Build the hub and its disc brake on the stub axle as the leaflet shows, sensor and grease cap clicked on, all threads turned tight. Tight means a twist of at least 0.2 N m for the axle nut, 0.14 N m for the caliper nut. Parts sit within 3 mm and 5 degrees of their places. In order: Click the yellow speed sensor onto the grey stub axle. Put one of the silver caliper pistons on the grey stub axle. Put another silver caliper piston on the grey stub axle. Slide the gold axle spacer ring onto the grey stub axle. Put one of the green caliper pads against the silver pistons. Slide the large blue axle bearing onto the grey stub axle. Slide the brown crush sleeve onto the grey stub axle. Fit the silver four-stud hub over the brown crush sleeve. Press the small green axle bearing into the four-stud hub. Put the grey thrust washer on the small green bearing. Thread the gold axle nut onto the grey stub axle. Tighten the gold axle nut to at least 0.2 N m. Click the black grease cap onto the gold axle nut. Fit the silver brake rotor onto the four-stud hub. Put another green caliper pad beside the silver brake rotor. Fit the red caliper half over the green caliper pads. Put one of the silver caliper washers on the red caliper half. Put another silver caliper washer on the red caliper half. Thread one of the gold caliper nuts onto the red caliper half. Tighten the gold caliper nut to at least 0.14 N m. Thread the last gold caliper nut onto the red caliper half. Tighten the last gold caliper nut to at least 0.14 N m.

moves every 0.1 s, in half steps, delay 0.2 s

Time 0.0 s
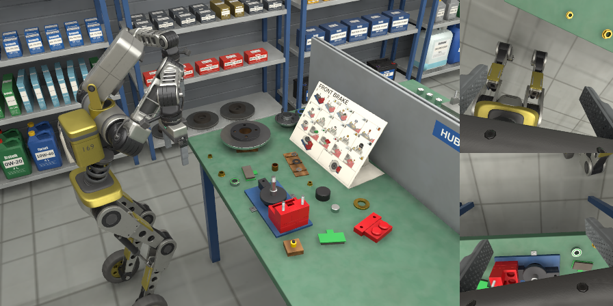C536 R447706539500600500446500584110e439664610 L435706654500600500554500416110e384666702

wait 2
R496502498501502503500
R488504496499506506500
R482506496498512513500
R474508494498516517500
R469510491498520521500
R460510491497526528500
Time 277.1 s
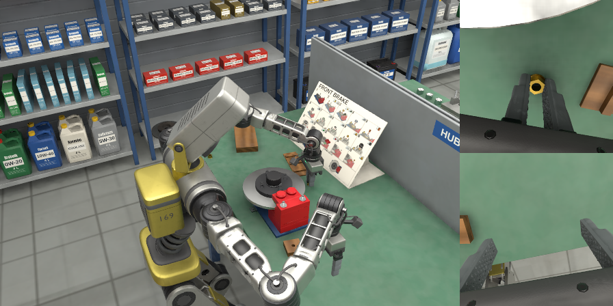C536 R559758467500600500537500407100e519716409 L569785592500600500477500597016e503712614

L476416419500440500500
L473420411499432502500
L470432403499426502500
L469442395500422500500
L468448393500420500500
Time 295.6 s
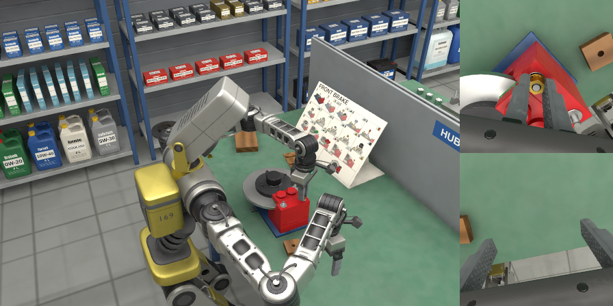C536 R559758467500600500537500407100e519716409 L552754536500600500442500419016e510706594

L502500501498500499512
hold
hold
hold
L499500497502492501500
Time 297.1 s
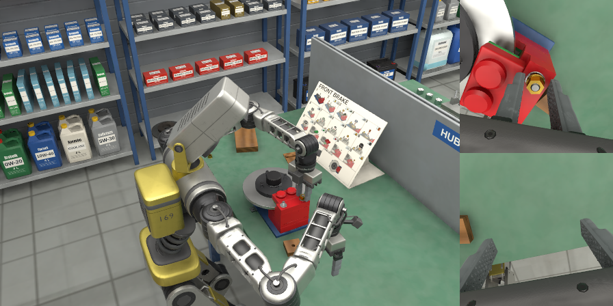C536 R559758467500600500537500407100e519717409 L553754535500600500563500423028e509702593

L500500500500384500500
L500500500500384500500
L500500500500382500500
L500500500500382500500
L500500500500384500500
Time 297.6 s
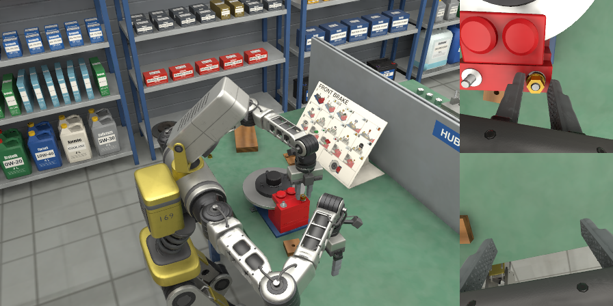C536 R559758467500600500537500407100e519717409 L552754536500600500595500531028e509699593

L500500500500384500500
L500500500500382500500
L500500500500382500500
L500500500500384500500
L500500500500384500500e495478493
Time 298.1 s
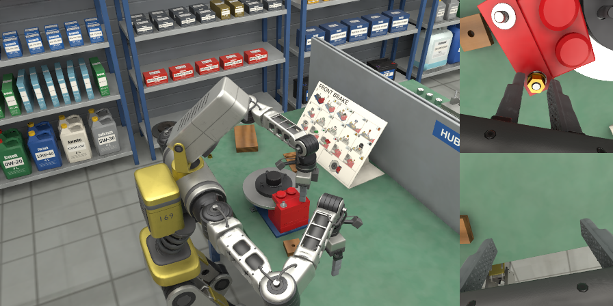C536 R559758467500600500537500407100e519717409 L553754536500600500516500599028e508696592

L500500500500382500500
L500500500500382500500
L500500500500384500500
L500500500500392500472
L498500499500430500500
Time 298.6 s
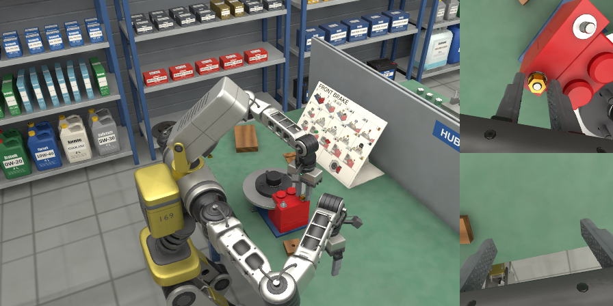C536 R559758467500600500537500407100e519716409 L553754536500600500427500568028e506690591

hold
hold
L503500499500508500500
L503500499500548500500
L503500499500592500500
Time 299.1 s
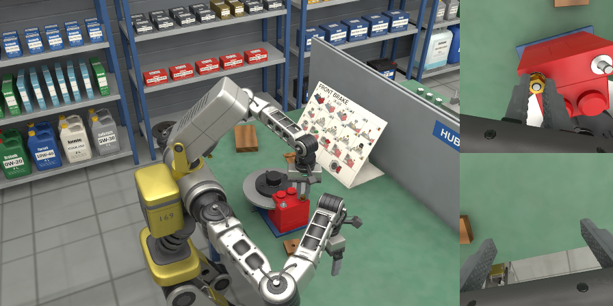C536 R559758467500600500537500407100e519716409 L552754536500600500401500511016e505688589

L501500498500614500500
L501500498500620500500
L501500498500620500500
L501500498500618500500
L500500500500618500500
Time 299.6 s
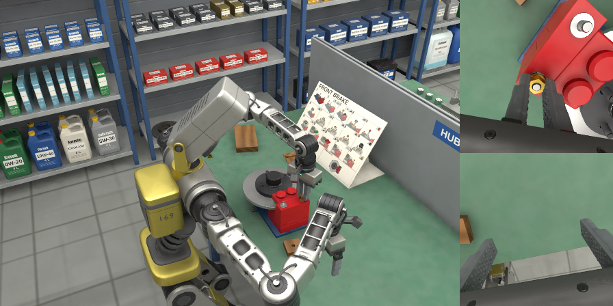C536 R559758467500600500537500407100e519716409 L552754536500600500438500578016e507692591

L500500500500618500500
L500500500500616500500e503510504
L500500500500616500500
L502500501500618500500
L502500501500618500500
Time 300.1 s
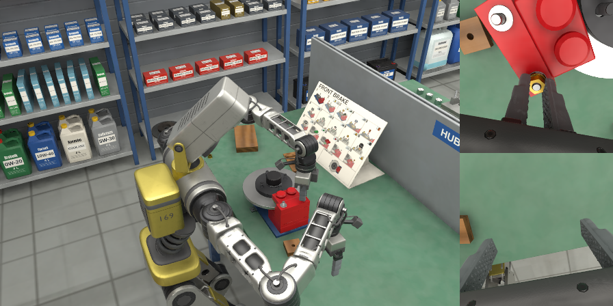C536 R559758467500600500537500407100e519716409 L552754535500600500531500595016e508696592

L502500501500616500500
L502500501500616500500
L502500501500618500500
L502500501500618500500
L504500502500616500500
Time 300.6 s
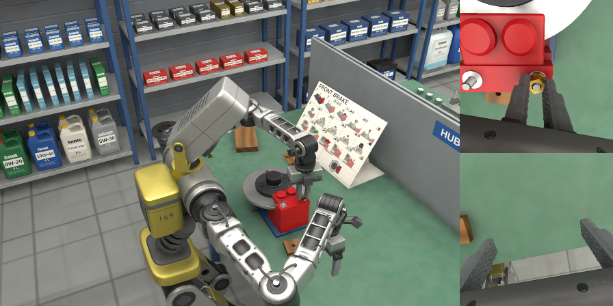C536 R559758467500600500537500407100e519716409 L552754535500600500599500517016e509701593

L504500502500616500500
L504500502500618500500
L504500502500618500500
L504500502501616498500
L504500500499616497500
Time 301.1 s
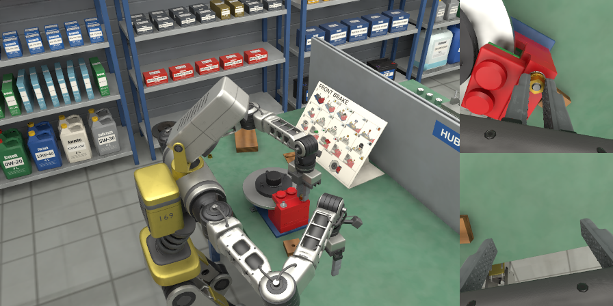C536 R559758467500600500537500407100e519716409 L552754535500600500560500420016e510704594

L504500500498616499500
L504500500500610500500
L504500500500570500500
hold
hold
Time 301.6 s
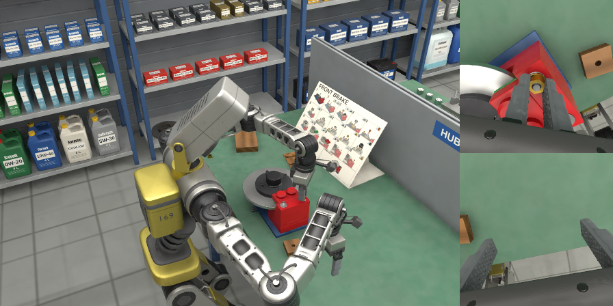C536 R559757467500600500537500407100e519716409 L552755536499600500450500414016e510706594

L503500499499500497500
hold
hold
L503500499500498500512
hold
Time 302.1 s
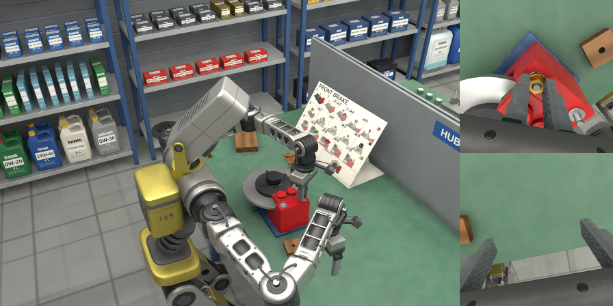C536 R559758467500600500537500407100e519716409 L552755536500600500440500420016e510707594

L501500498500490500500
L500500500500450500500
L500500500500408500500
L502500501500388500500e496486503
L500500500500384500500
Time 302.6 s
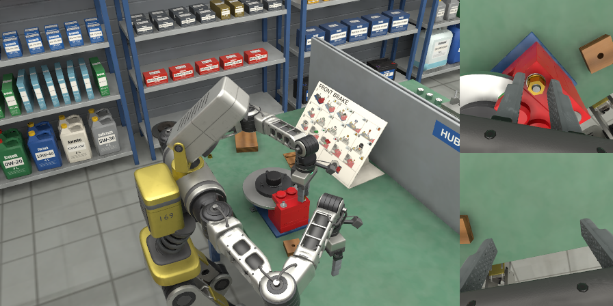C536 R559758467500600500537500407100e519716409 L552755535500600500453500412028e510706593

L500498500500382500500
L500500500500382500500
L500500500500384500500
L500500500500384500500
L500500500500382500500
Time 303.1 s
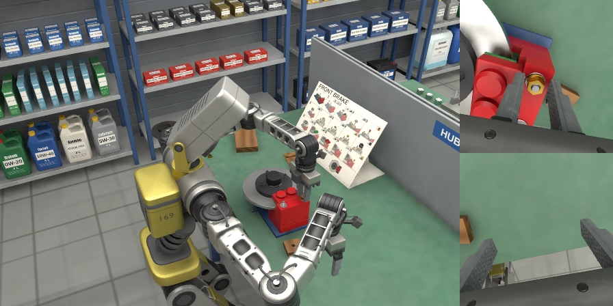C536 R559758467500600500537500407100e519716409 L553754536500600500555500416028e510703593

L500500500500382500500
L500500500500384500500
L500500500500384500500
L500500500500382500500
L500500500500382500500e495480497
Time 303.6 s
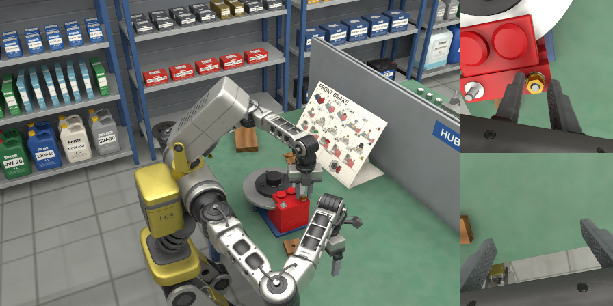C536 R559758467500600500537500407100e519716409 L553754536500600500600500510028e509701593

L500500500500382500500
L500500500500384500500
L500500500500384500500
L500500500500382500500
L500498500500382500500
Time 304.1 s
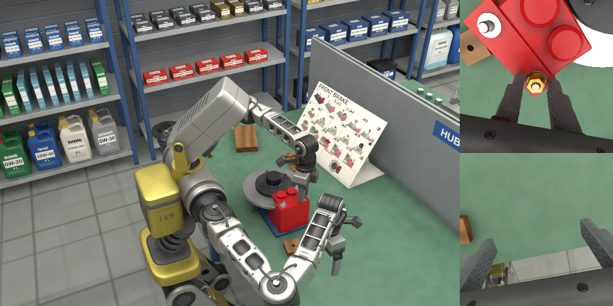C536 R559758467500600500537500407100e519716409 L553755536500600500537500593028e508696592

L498500499500384500500
L500500500500384500500
L500500500500382500500
L500500500500382500500e492474489
L500500500500392500472
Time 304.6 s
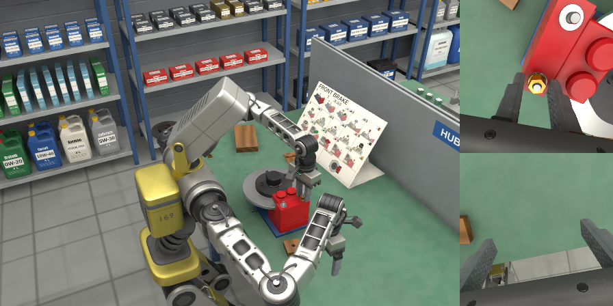C536 R559758467500600500537500407100e519716409 L552754536500600500444500583028e507692591

L500500500500432500500
L503500499500474500500
hold
L503500499498508499500
L503500499498550499500
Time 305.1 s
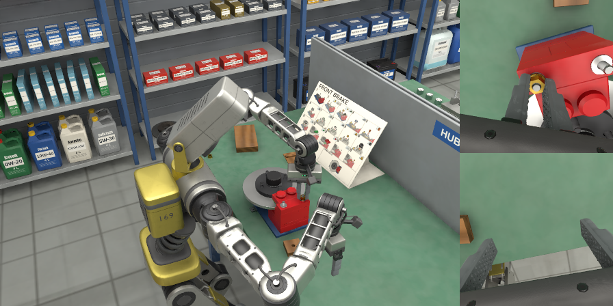C536 R559758467500600500537500407100e519716409 L552755536500600500401500511016e506688589

L503500499500594500500
L503500499500614500500
L503500499500618500500
L503500499500618500500
L502500501500620500500
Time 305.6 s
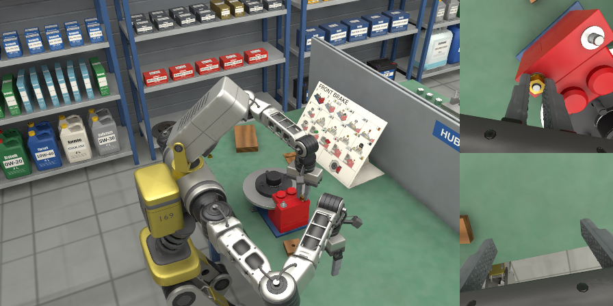C536 R559758467500600500537500407100e519716409 L552755536500600500422500562016e507691590

L502500501500620500500
L502500501500620500500
L502500501500618500500
L502500501500616500500
L502500501500616500500
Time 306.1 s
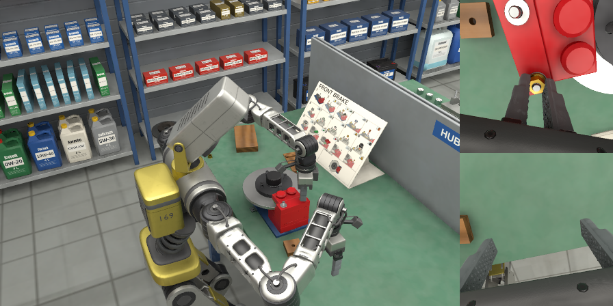C536 R559758467500600500537500407100e519716409 L552755536500600500509500600016e508696592

L502500501500616500500
L502500501500616500500
L502500501500616500500
L502500501500618500500
L502500501500618500500
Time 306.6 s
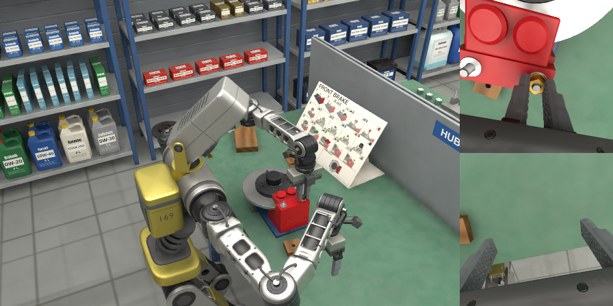C536 R559758467500600500537500407100e519716409 L552755535500600500596500529016e509700593

L502500501500616500500
L502500501500616500500
L502500501500616500500
L504500502500608500500
L502500501500570500500
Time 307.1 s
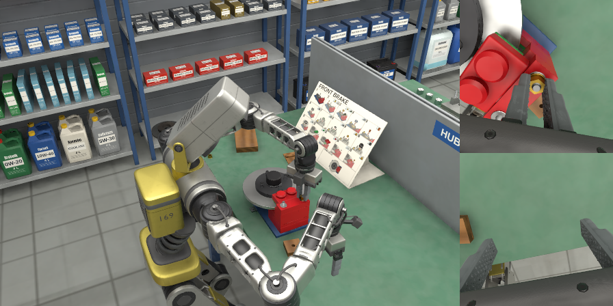C536 R559758467500600500537500407100e519716409 L552755535500600500570500429016e510704594

hold
L500500500500508500500
hold
hold
L500500500500502500511
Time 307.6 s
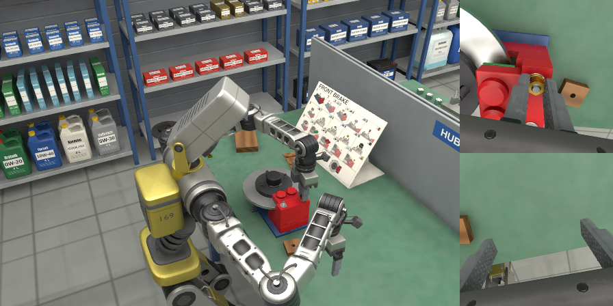C536 R559758467500600500537500407100e519716409 L553755536500600500526500403018e510705594

hold
hold
hold
L499494502
L495472506500496500500
L488450516500486500500e488466516
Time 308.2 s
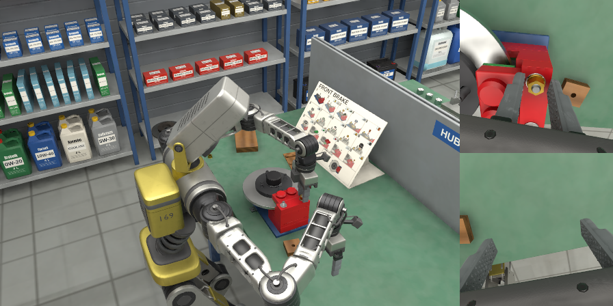C536 R559758467500600500537500407100e519716409 L553755536500600500525500403029e510705594

L463458547500462500500
L439482579500436500510
L425498597500422500500
L423506602500416500500
L420510603499416502500
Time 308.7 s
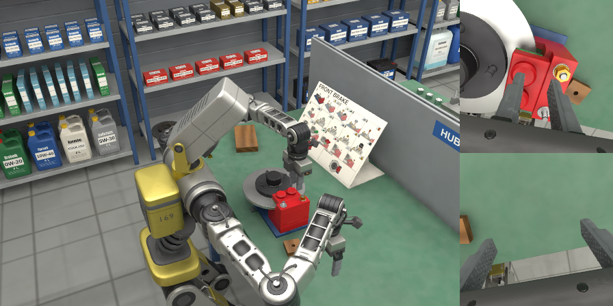C536 R559758467500600500537500407100e519717409 L545747545500600500550500413038e505699605

L420512603499416502500
L420516603501416503500e404500591
L420520603501416503500
L421524601502416501500
L421530601502416501500
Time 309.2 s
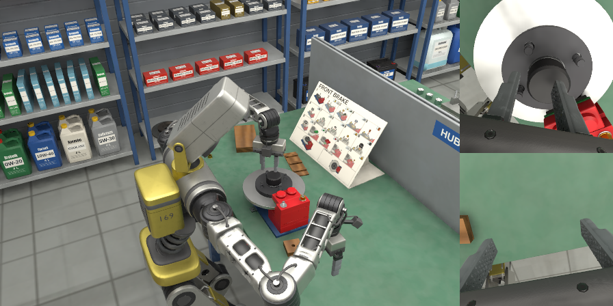C536 R559758467500600500537500407100e519716409 L524749573501600500596499473039e483699633

L421532601499418502500
L422534600499418502500
L423534600502418501500
L424536599502420501500
L424534599499420502500
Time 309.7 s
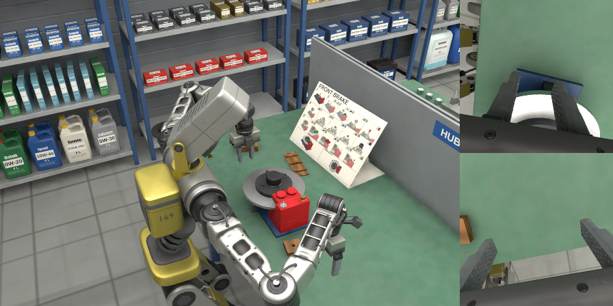C536 R559758467500600500537500407100e519716409 L502757600501600499588500548039e449707649

L422534600499420502500
L422534600502420501500
L424534599502420501500e391534455
L429532594502424501500e410530456
L434530588502430501500e429526458
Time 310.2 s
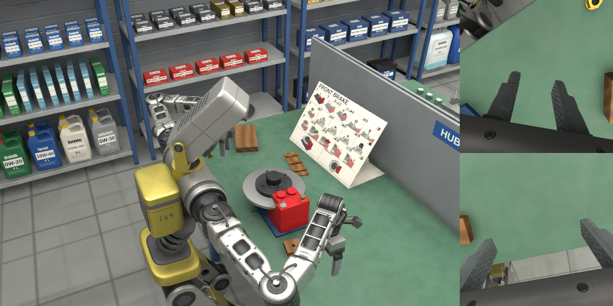C536 R559758467500600500537500407100e519716409 L481766626500600499530500595039e412718645

L448522568502446501500e451510469
L466516546502464501500e470506480
L484508523502482501500
L496502509500494500500
hold
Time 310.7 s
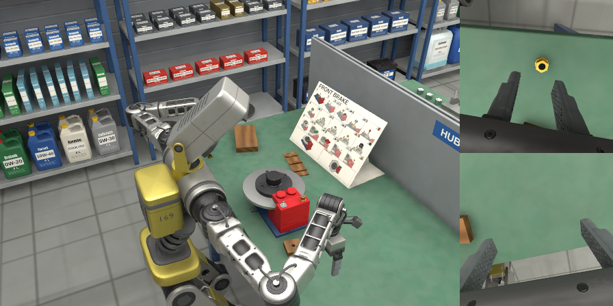C536 R559758467500600500537500407100e519717409 L466773646500600500474500597039e395723635

hold
hold
hold
L501500498
hold
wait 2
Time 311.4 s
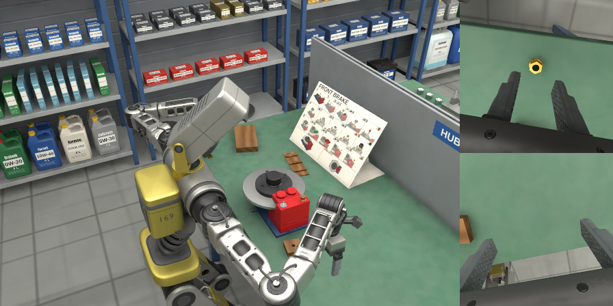C536 R559758467500600500537500407100e519717409 L465774647500600500471500596039e394723635

L501520498500494500500
L499542497500490500500
L499550497500492500500
L498546499
L500536500
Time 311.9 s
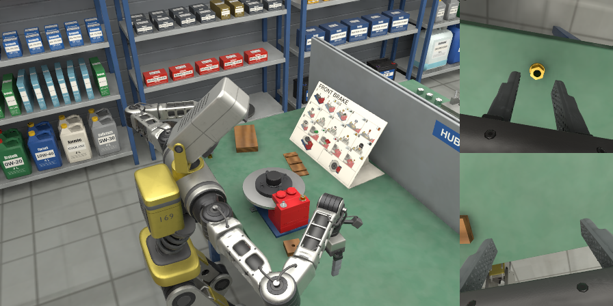C536 R559758467500600500537500407100e519717409 L465779647500600500467500594039e394723635

L500524500
L500512500
L500504500
hold
L500500500500500500462
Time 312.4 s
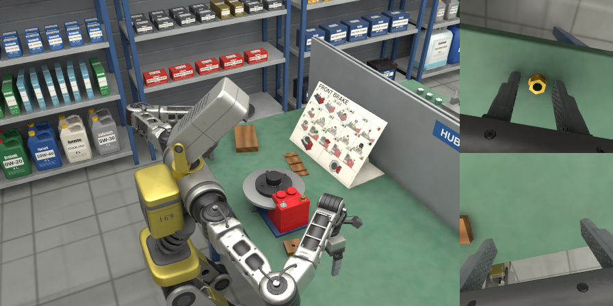C536 R559758467500600500537500407100e519717409 L465787647500600500466500594039e394722635

hold
hold
hold
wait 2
L504474491500498500500
L513450478500494500500
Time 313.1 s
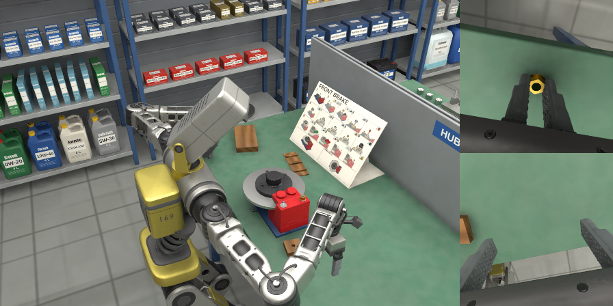C536 R559758467500600500537500407100e519717409 L465787647500600500466500594016e394722635

L532446444500486500500
L551456416500478500500
L560462402499474502500
L560464398499472502500
L560464396498472499500
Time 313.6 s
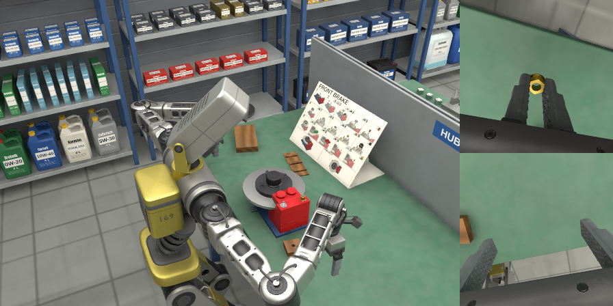C536 R559758467500600500537499407100e519717409 L472776636500600501457500590016e400721639

Re499500502 L560466396498472499500e616464535
L560466396498472499500
L560464398500472500500
L560466396498472499500
L562464397498470499500e643446477
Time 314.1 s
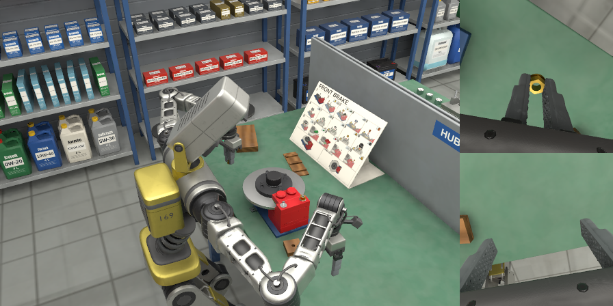C536 R559758467500600500537499407100e519717409 L488766608500600501436499577016e429713649

L562464397498470499500e638446459
L562464397498472499500e628448445
L560464396498472499500
L560466396498472499500
L562468397498472499500
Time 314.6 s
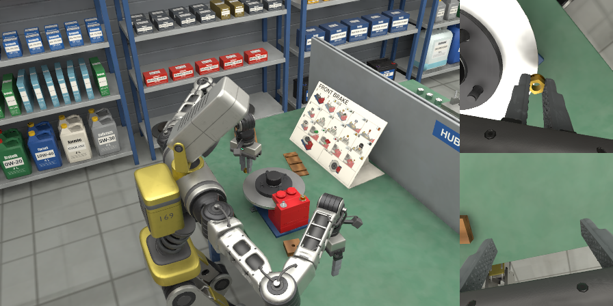C536 R559758467500600499537499407100e519717409 L504757580500600501418499558016e467699642

L563472395498472499500
L561474394500472500500
L561476394501472498500
L560478396499474497500
L557482403499476497500
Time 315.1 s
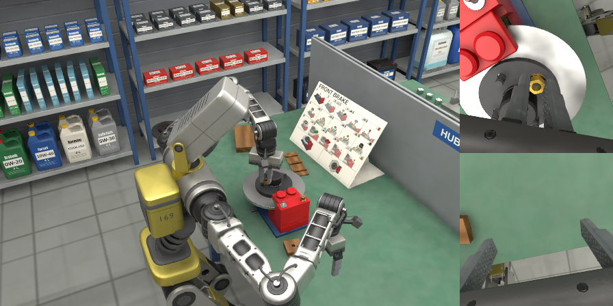C536 R559758467500600499537499407100e519717409 L523748549499600501405499532016e493690618

L546486425498480499500
L533490447498484499500
L517494475
L506498492
hold
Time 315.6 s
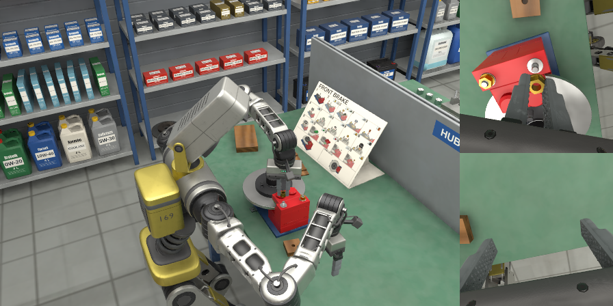C536 R559758467500600500537499407100e519717409 L535744528500600500401500513016e504687595

hold
hold
hold
L499500502
L498500504
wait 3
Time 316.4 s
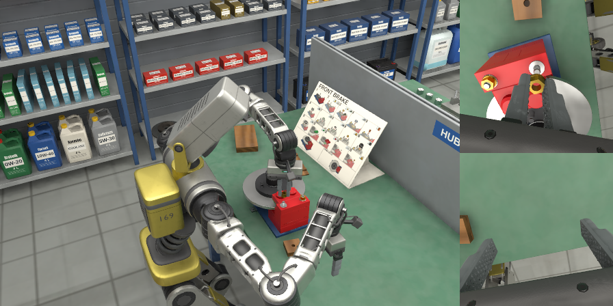C536 R559758467500600500537500407100e519717409 L535744528500600500401500514016e504687594

L501520498
L501540498
L498540499
L497528501
L500514500
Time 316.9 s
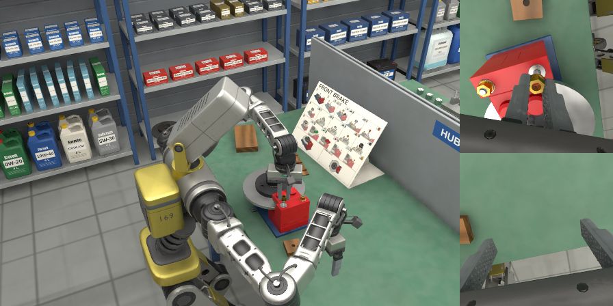C536 R559758467500600500537500407100e519717409 L535749528500600500401500514016e505688594

hold
hold
hold
L500506500
L500512500500508500500
L500510500500548500500
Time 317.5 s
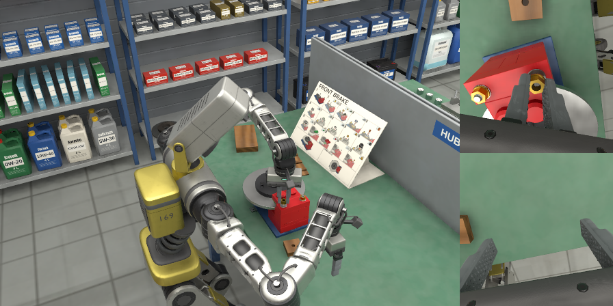C536 R559758467500600500537500407100e519717409 L535752528500600500401500514016e505690594

L502504501500590500500
L502504501500610500500
L502504501501614498500
L502504501501616498500
L501504503500616500500
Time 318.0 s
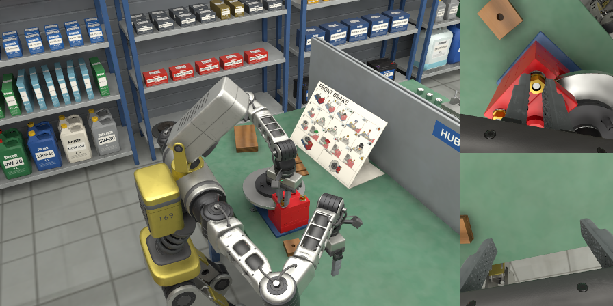C536 R559758467500600500537500407100e519717409 L535753528500600500430500571016e507694595

L501502503500616500500
L502502501500616500500
L502502501500616500500
L502502501501614498500
L502502501501614498500
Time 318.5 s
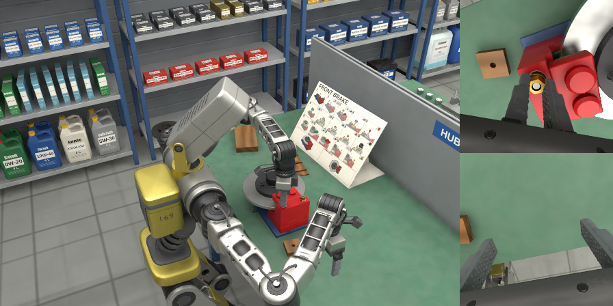C536 R559758467500600500537500407100e519717409 L535753528500600500529500596016e508699596

L502502501500614500500
L502502501500616500500
L502502501500616500500
L502502501500614500500
L502502501500614500500
